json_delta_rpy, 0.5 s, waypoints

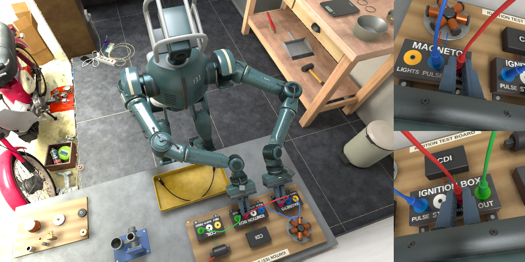R 653 112 49, 79 0 -61, 0 -100 1, 11. L 650 273 47, 79 0 -61, 0 -100 0, 11. Base. Camera 806 -147 1050, -49 15 -86, 28 96 1

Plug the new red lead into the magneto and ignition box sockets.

{"right": {"position": {"x": 0.2, "y": 1.1, "z": -4.3}, "rotation": {"roll": -0.2, "pitch": 1.0, "yaw": 0.4}, "grip": 0.00}, "left": {"position": {"x": 0.0, "y": 0.2, "z": -5.4}, "rotation": {"roll": -0.1, "pitch": 0.8, "yaw": 0.0}, "grip": 0.00}}
